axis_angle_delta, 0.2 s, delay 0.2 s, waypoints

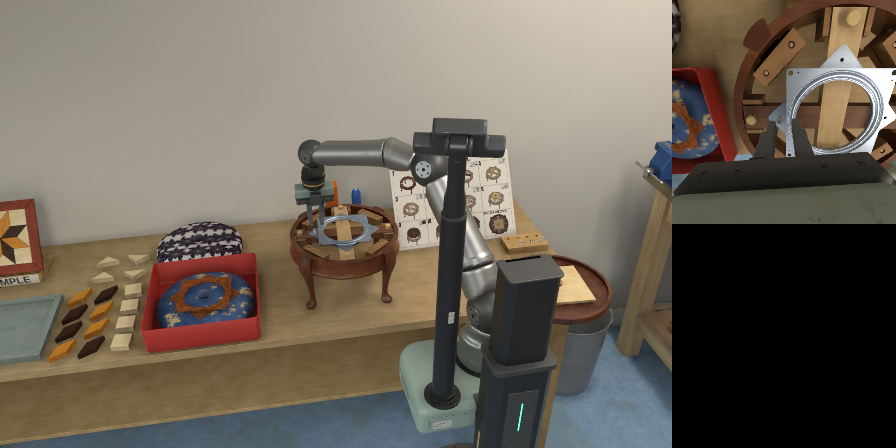R 494 375 235, 0 0 -100, 0 -100 0, 21. Base. Camera -1092 526 1224, 84 -11 -53, -16 -99 -5

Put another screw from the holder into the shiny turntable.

position: 0.5 -9.2 1.9; rotation: 0.19 0.27 -0.94 0.8
base: 0.0 0.0 0.0
